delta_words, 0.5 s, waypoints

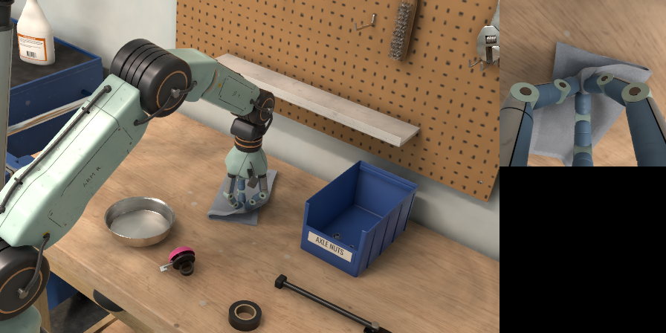R 55 870 1221, 0 100 0, -93 0 36, 6, tips 0 -12 144, 11 3 144, -8 5 144. Camera 1786, 4 53 84, 100 -8 0

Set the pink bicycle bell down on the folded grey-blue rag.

R open 19t500492502i508508503m491506503
